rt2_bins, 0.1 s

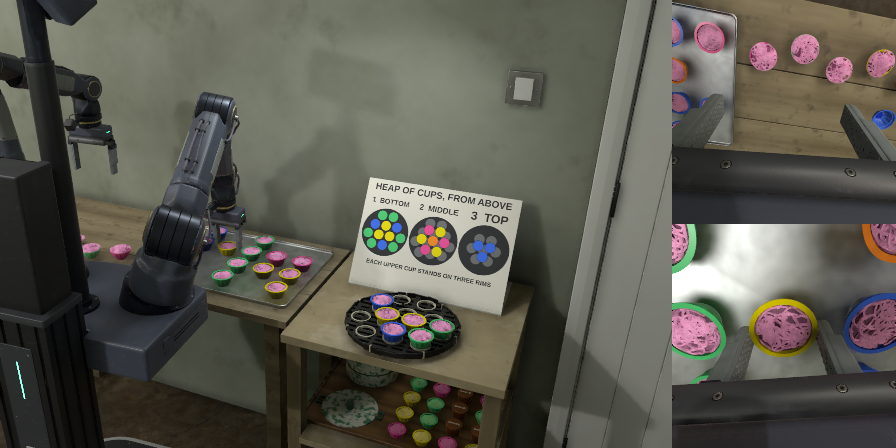R 545 -80 785, 8 -1 -100, 4 100 -1, 59. L 411 252 1031, 0 0 -100, 0 100 0, 110. Base. Camera -1058 -902 1644, 87 27 -41, 30 -95 2

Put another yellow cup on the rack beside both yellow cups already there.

0 128 128 130 128 128 128 125 128 128 128 128 128 128 0 128 128 128
